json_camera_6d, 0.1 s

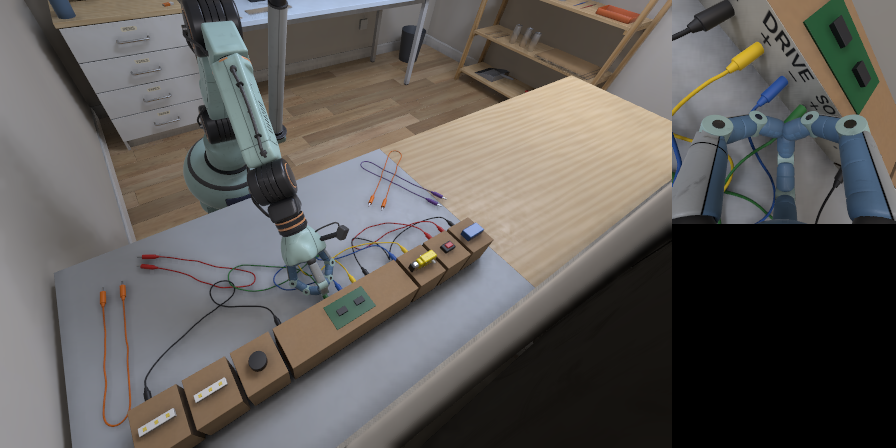R -29 144 651, 36 88 30, -58 46 -67, 0, tips 0 -8 133, 6 3 129, -7 6 133. Base. Camera 636, 6 -63 -78
{"arm": {"position": [-0.029, 0.144, 0.651], "rotation": [0.730, -0.068, -0.680, -0.581, 0.462, -0.670], "gripper": 0.000, "thumb": [0.000, -0.008, 0.133], "index": [0.006, 0.003, 0.129], "middle": [-0.007, 0.006, 0.133]}, "base": [0.000, 0.000, 0.000]}

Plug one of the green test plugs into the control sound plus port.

{"arm": {"position": [-0.026, 0.149, 0.647], "rotation": [0.705, -0.135, -0.696, -0.589, 0.436, -0.681], "gripper": 0.009, "thumb": [0.000, 0.010, 0.119], "index": [-0.009, -0.006, 0.115], "middle": [0.015, -0.009, 0.111]}, "base": [0.000, 0.000, 0.000]}
